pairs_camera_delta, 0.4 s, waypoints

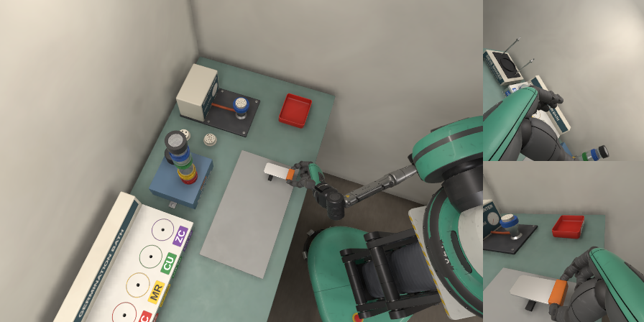R 171 45 1211, -64 7 77, 35 -86 37, 22, tips 14 20 124, 15 69 125, 6 45 63, -10 42 56, -22 41 51. L 123 352 660, -46 -81 37, 88 -47 6, 96, tips 15 12 123, 21 -106 124, 4 -106 125, -13 -107 122, -28 -104 102. Camera 1199, 0 -40 -92

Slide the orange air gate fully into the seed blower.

R: position x=-78 y=+34 z=-9 rotation rx=+0.3 ry=-1.1 rz=+0.5 grip=-15 thumb thumb_x=+2 thumb_y=+21 thumb_z=-5 index index_x=+3 index_y=-20 index_z=-6 middle middle_x=+0 middle_y=+0 middle_z=+0 ring ring_x=+0 ring_y=+2 ring_z=-1 little little_x=+0 little_y=+1 little_z=-1 | L: position x=+0 y=+0 z=+0 rotation rx=+0.0 ry=+0.0 rz=-0.1
